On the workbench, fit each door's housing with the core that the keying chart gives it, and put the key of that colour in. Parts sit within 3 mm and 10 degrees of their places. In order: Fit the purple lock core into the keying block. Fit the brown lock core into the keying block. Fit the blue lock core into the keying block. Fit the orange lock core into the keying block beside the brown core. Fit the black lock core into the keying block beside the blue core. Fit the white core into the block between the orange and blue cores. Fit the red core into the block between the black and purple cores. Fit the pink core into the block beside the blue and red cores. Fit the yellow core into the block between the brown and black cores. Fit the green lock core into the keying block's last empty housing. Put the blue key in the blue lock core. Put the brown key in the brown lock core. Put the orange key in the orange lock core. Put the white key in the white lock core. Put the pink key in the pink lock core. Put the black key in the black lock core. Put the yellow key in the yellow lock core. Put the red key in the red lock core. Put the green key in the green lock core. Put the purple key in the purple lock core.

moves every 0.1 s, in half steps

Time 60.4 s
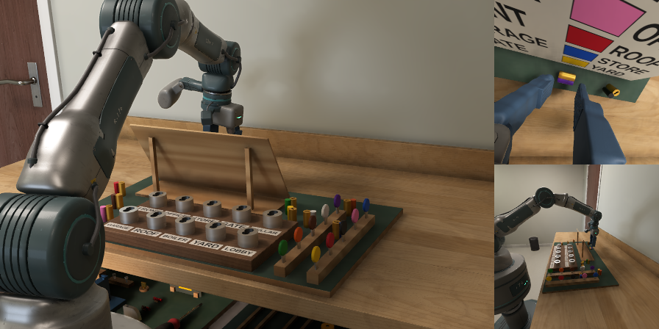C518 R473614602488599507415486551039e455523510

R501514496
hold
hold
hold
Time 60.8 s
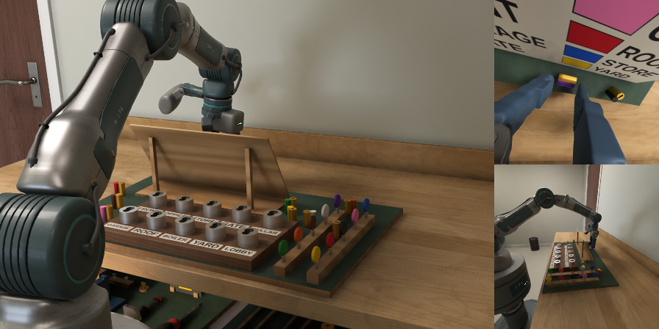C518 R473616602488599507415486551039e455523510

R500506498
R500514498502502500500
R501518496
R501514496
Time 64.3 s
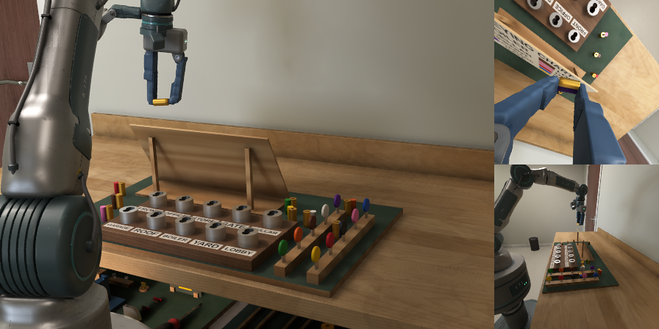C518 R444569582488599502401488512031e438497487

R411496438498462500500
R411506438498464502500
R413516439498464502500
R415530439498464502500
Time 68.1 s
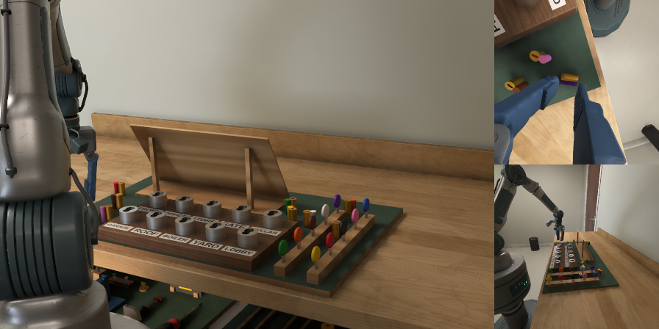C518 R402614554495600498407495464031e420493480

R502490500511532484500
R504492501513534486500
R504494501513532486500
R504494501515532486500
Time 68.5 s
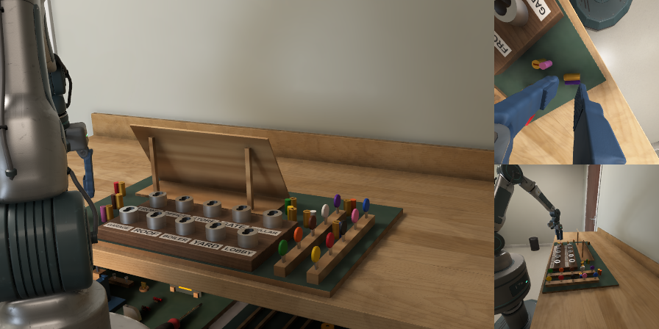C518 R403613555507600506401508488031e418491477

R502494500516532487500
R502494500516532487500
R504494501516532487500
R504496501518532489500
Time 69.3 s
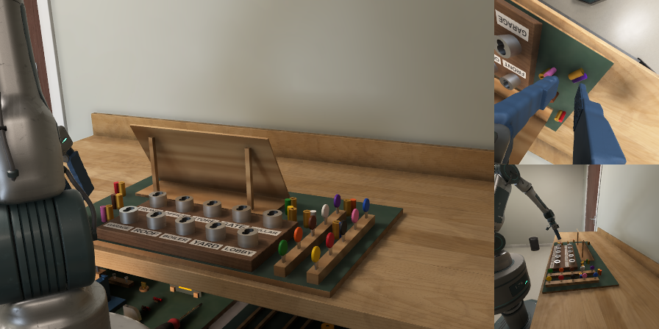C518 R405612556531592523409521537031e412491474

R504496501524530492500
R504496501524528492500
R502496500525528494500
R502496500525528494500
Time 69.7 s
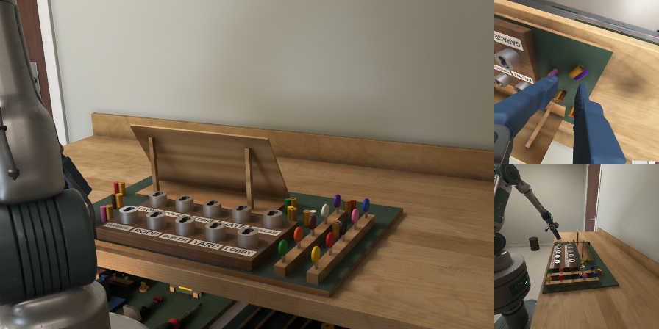C518 R405612557541586531421517559031e409491474

R504496499527528494500
R504498499527526494500
R502498500527526494500
R502498500529526495500
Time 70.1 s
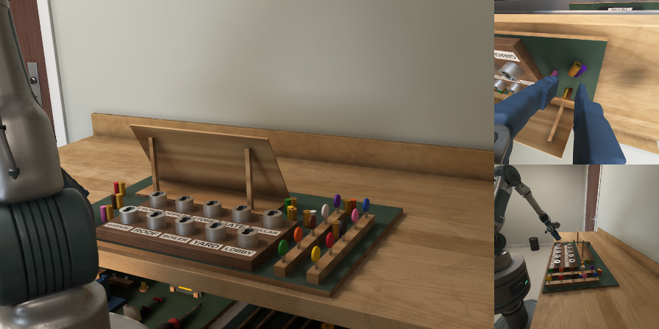C518 R406611557551577538435507575031e405493475

R504498501529524495500
R504500499529522497500
R502500498529520497500
R502502498525516498500
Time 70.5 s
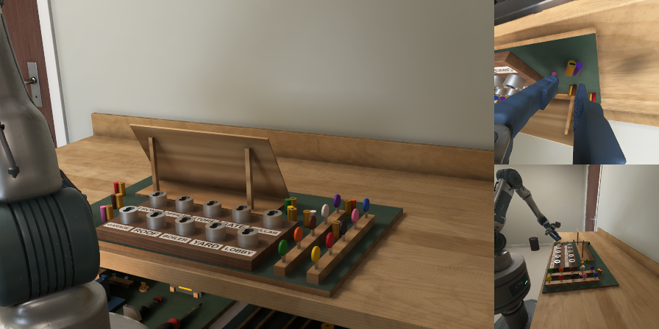C518 R407612558560567544448491585031e400496478

R502506498516510499500
R500506498508506499500
hold
hold
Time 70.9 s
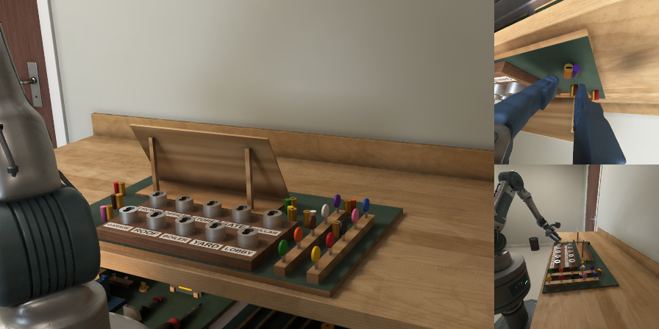C518 R407613558563563546453484587031e398498479

hold
R499506496
R497514493
R497518495
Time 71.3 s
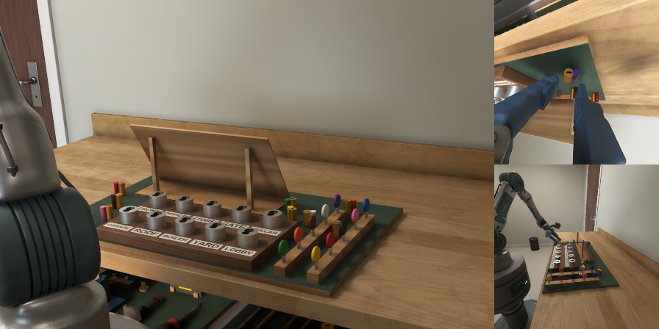C518 R406615557563563546453484587031e397498480

R501516496
R501516496
R501514496
hold
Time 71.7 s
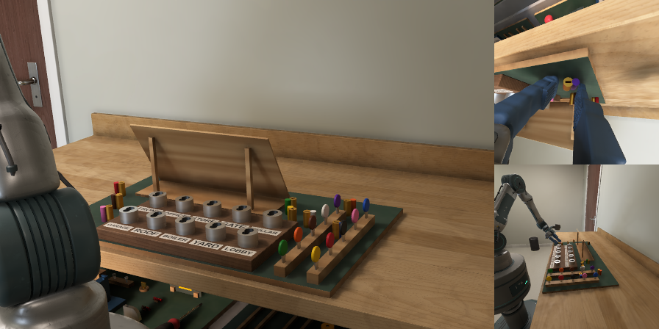C518 R406619557563563546452485587031e396500482

R500500498
hold
hold
R500500498500500502486
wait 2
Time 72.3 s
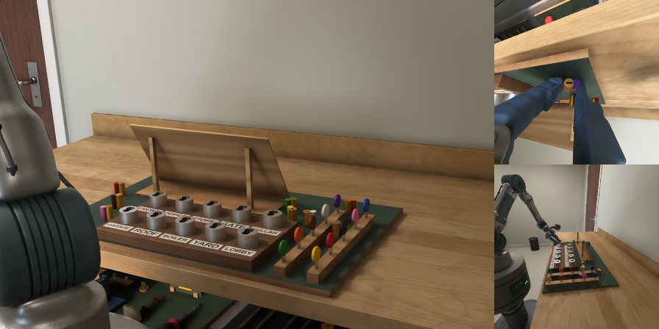C518 R406619557562564545453485587023e396500482

hold
hold
R500496498500500500493
R500496498500500500504
hold
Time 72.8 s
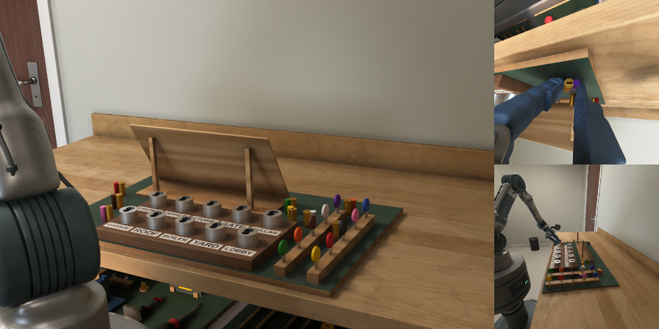C518 R406619557562564545453485587023e396500482

hold
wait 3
R500480498
R501464496498498498500
R505450493490494496500
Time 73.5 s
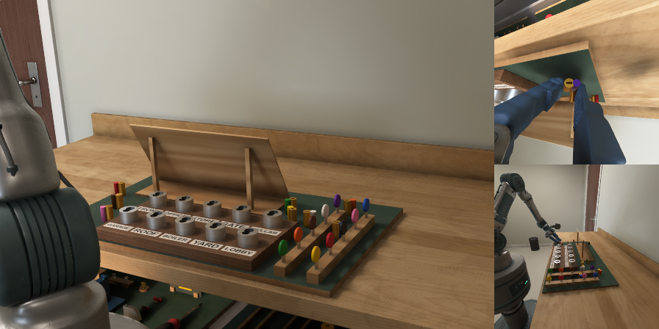C518 R406616557562564545452485587023e397498480

R510448491481492495500
R512456490473488493500
R514468488469486493500
R516476489467484492500
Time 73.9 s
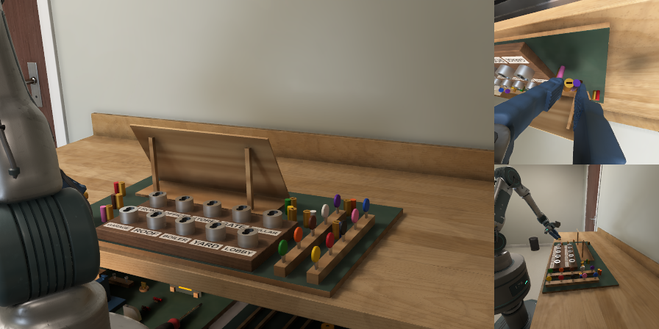C518 R409607555562569538444503583023e403494475

R516482487466484494500
R515484486466482494500
R515486486466482494500
R515490486466482496500
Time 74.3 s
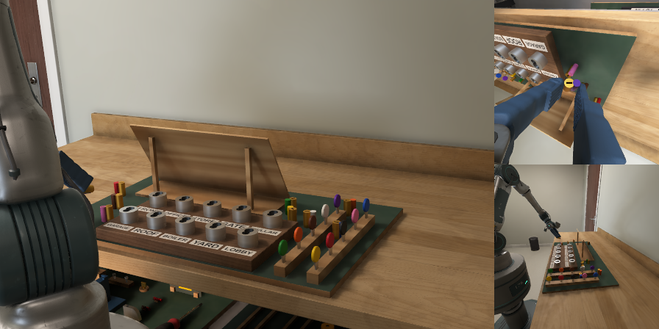C518 R412604553561574528435526571023e406492474

R515492486466482496500
R516492487466482496500
R516494487468482499500
R515494486468482499500
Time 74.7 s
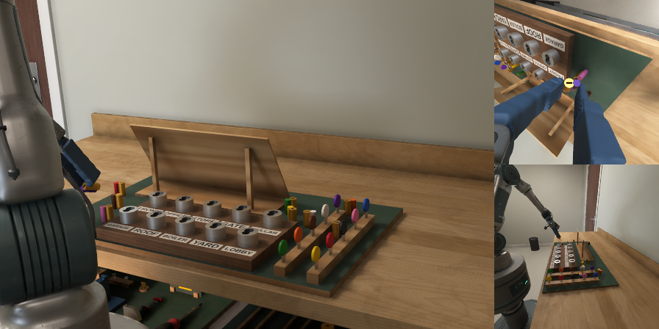C518 R416603551559579517427543553023e409491474

R515494486467482501500
R515496486465480500500
R517496485467480501500
R515496486467480501500
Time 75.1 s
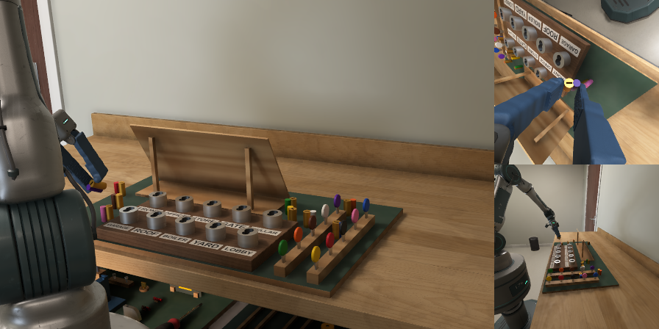C518 R419603548557582506421553530023e411492475

R515498486467480503500
R515498486467480505500
R515498484469480505500
R517498485469480505500
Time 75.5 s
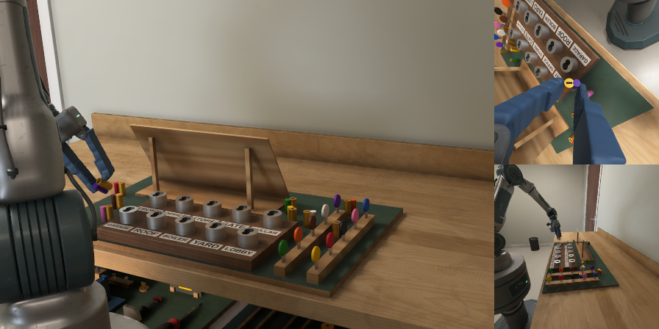C518 R422603546555584495417555505023e413492478

R516498487467480505500
R515498486466480506500
R515498486468480507500
R515498484470480509500
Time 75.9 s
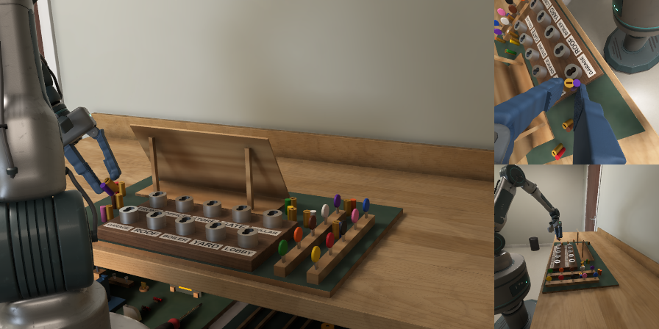C518 R425603543552583483415549479023e414494481

R515498486470480509500
R515498486468480509500
R515498486468480509500
R516498487470480511500
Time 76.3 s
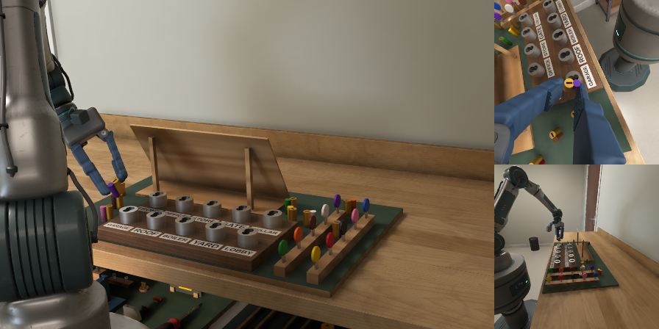C518 R428603541550582471417535456023e416496484

R515498484469480513500
R515498484469480513500
R515500486471482513500
R514502488473484514500
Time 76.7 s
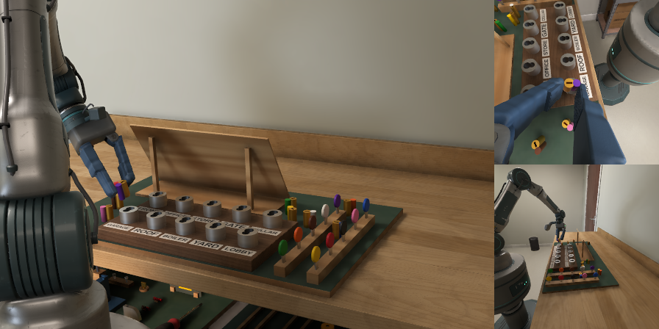C518 R431604538547579460422515439023e418498488

R512504488476484512500
R508506491485488508500
R505506493491494505500
R503502494496498501500
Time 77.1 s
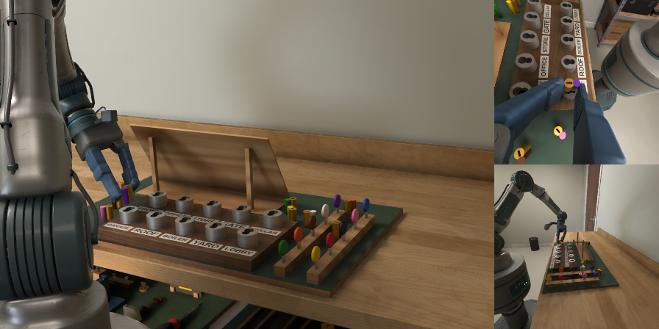C518 R433605537545577454427501431023e419500491

hold
R498498498500500500500
hold
hold
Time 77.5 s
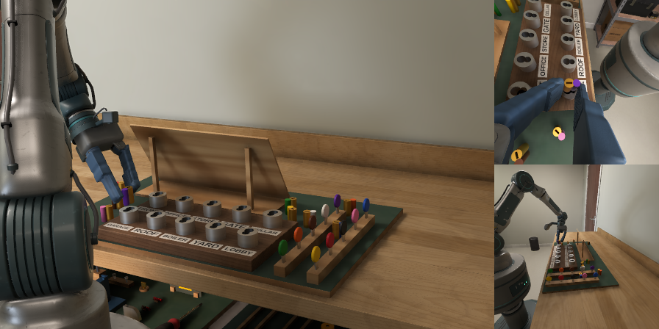C518 R433606537545576453427500431023e419500492

R501504496498500502500
R499510496
R496514497498502502500
R496514497498502502500
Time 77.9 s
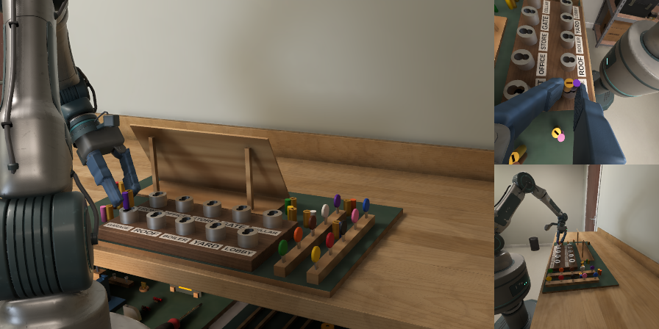C518 R433608537544576452427499432023e419502493

hold
R501500496
hold
hold
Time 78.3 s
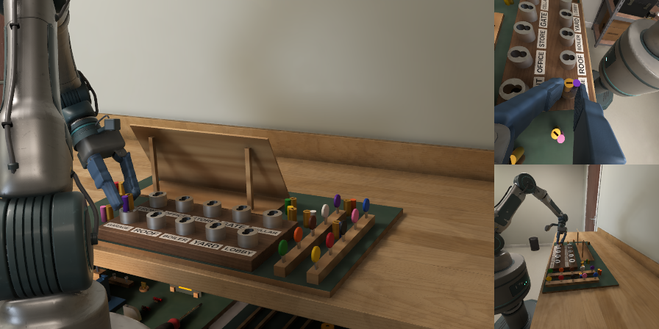C518 R433609537543576451427498432023e419502494

R500498498500500500510
R500498498500500500507
hold
hold
R499494496
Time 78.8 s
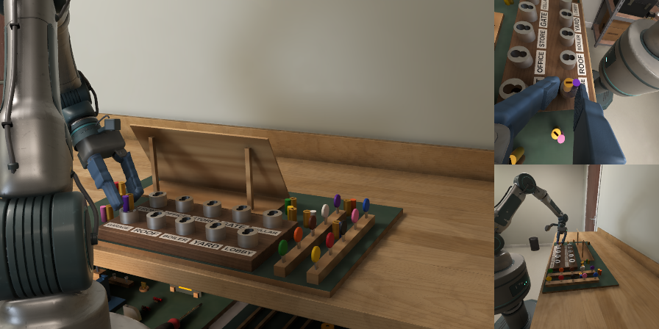C518 R433609537543576451427497432030e419503494

R499482496
R497468495
R499456496
R501454496502500502500
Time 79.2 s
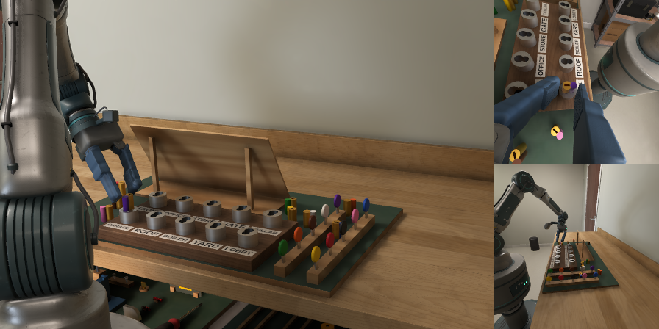C518 R433604536543576451427498432030e419500491

R504470501512500510500
R506490501521500518500
R508500501529500523500
R508502503530500525500
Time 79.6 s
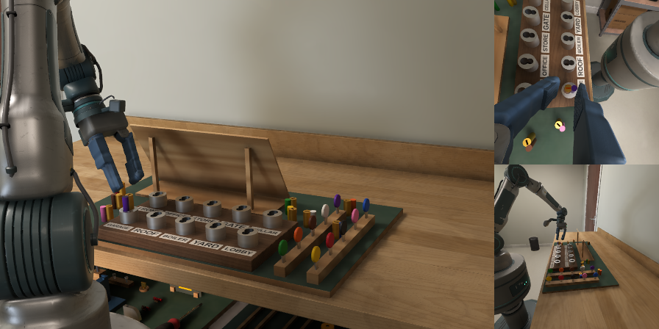C518 R434601537534586462427498432030e423494482

R508502503530500525500
R508502503530500525500
R506500503530500525500
R508498501528500525500
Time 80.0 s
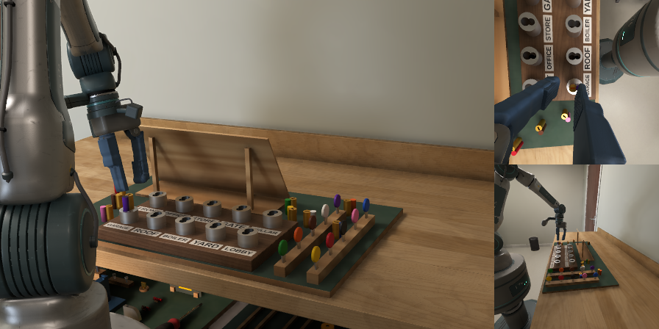C518 R436602538516597482427499431030e428487470

R508498501528500525500
R508500503529500523500
R504506501518500515500
R500514498
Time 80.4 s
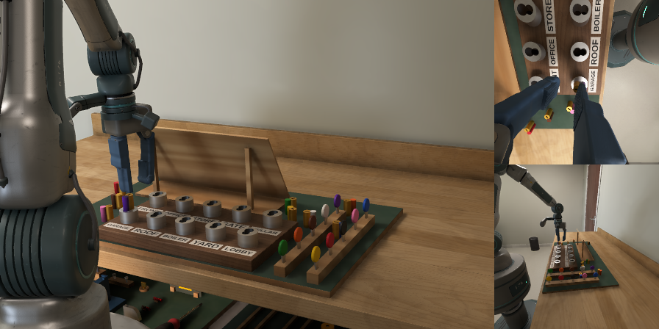C518 R437603539501600500428500431030e432484461

R498524500
R498530498
R501528496
R501520496
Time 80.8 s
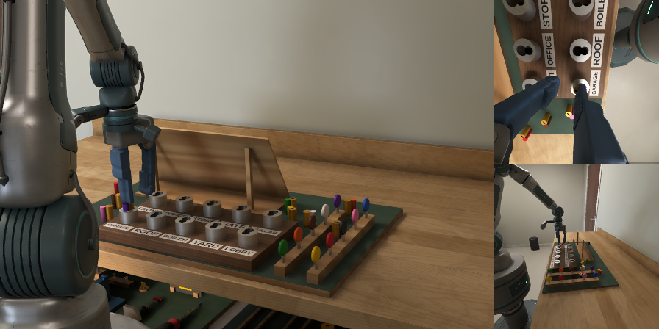C518 R437608539500600499428500431030e432485465

R501508496502500500500
hold
hold
hold
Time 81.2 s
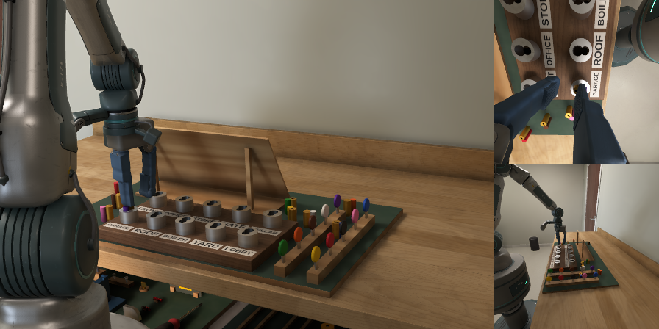C518 R437609539500600500428500431030e432485465

R498494498500502500505
R495484503500504500500
R489478516500514500500
R483480530500522500500
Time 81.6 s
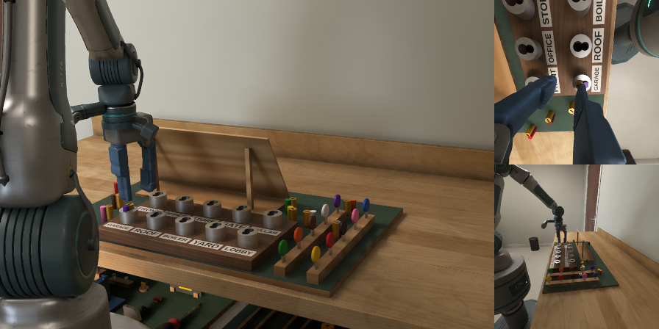C518 R435606541500600500423500436035e432485465

R477488539500530500500
R474492544500534500500
R472494546500536500500
R472496546502534500500
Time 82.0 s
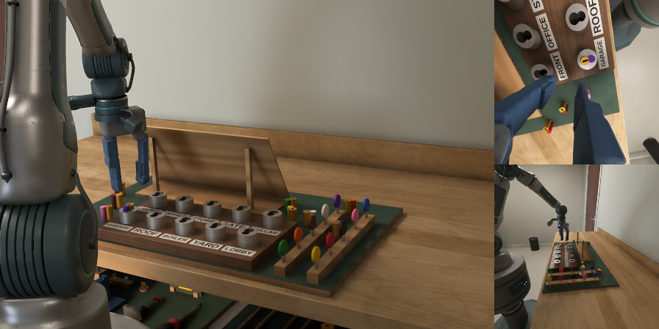C518 R430605551500600499409500457035e430488472

R474498546502534500500
R474500546502536500500
R472502546500536500500
R472504546502534500500
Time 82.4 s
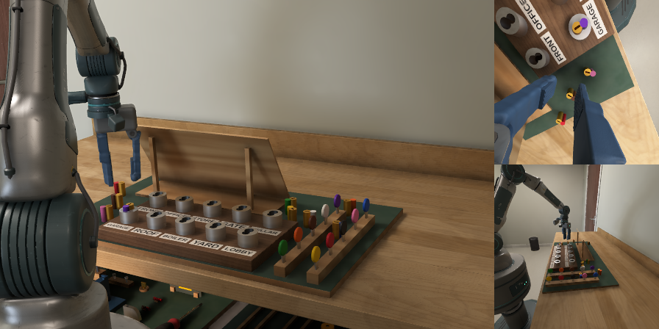C518 R424606562501600499402501483035e428492480

R475510542502530500500
R480516535502528500500
R486522524502518500500
R492522511502510500500
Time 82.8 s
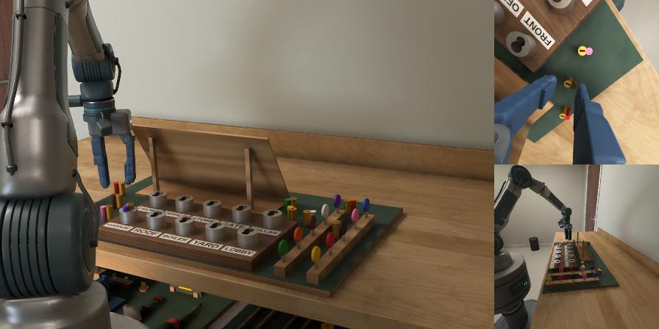C518 R420610569501600500400501500035e426497487

R498512502
hold
hold
hold
R501514496
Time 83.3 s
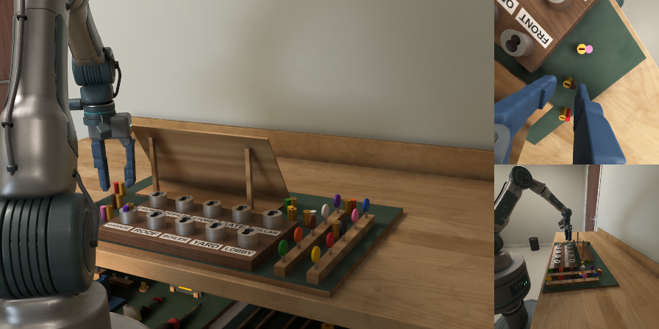C518 R420611569501600500400501501035e426497488

R501530496
R503534496
R503528496
R501516496
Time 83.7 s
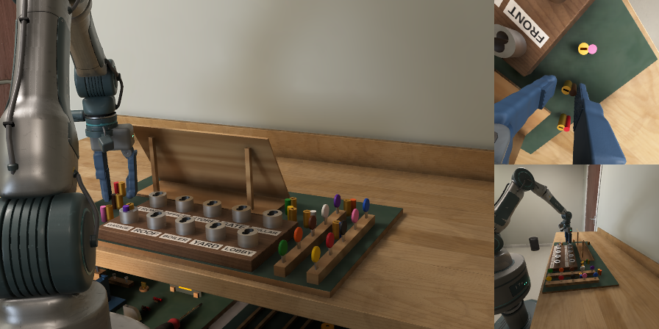C518 R421618569501600500400501501035e426499491

hold
hold
R501496496500500500465
hold
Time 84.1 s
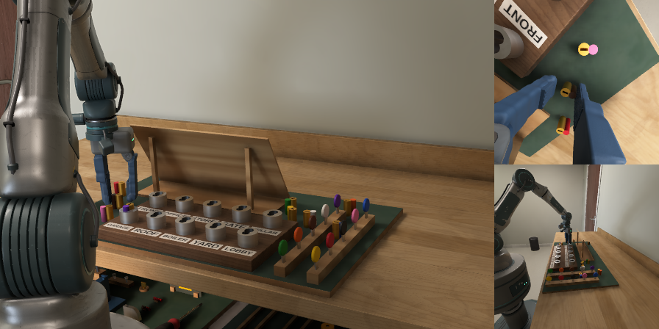C518 R421619569501600500400501501034e426500491

hold
hold
hold
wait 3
R503476494
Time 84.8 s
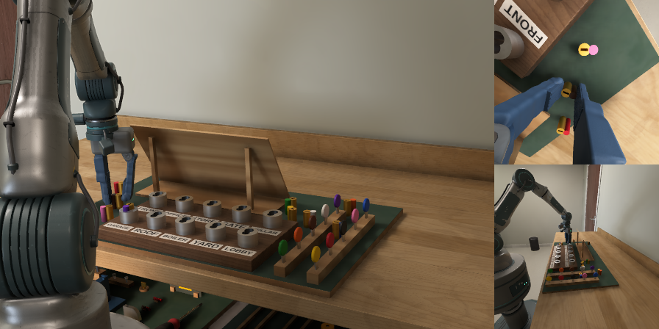C518 R421619569501600500400501501024e426500491

R510454488500496500500
R532440467500484500500
R556440445500472500500
R575450430500466500500
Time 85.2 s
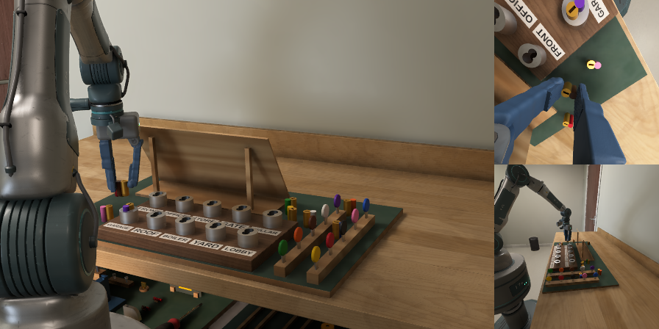C518 R427609563500600500401500489024e429493482

R580466422500462500500
R582480421498460500500
R582486421498460498500
R585490419498460498500
